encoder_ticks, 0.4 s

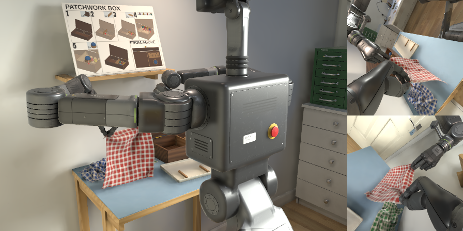R joints 97 26 -94 100 89 -48 -20, 468 46 229, 31 0 -95, 0 100 0, 0, tips 13 42 124, 23 43 123, 4 49 126, -10 43 56, -22 42 51. L joints 99 59 -95 98 120 -66 -80, 465 226 227, 30 0 -95, 29 95 9, 0, tips 16 -43 122, 23 -56 125, 6 -52 123, -10 -43 56, -22 -42 51. Torso joints 320. Base. Camera -632 683 604, 79 -56 -26, -58 -81 -2
3149,2339,984,3186,3062,1507,1824,0,13,42,124,23,43,123,4,49,126,-10,43,56,-22,42,51,3171,2720,966,3162,3417,1293,1135,0,16,-43,122,23,-56,125,6,-52,123,-10,-43,56,-22,-42,51,320,0,0,2048

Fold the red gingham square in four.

3169,2335,996,3184,3065,1490,1824,0,17,61,117,21,39,121,5,40,121,-10,43,56,-21,42,51,3195,2733,971,3176,3407,1308,1167,0,17,-53,118,22,-51,122,6,-51,122,-11,-42,56,-21,-41,52,323,0,0,2048
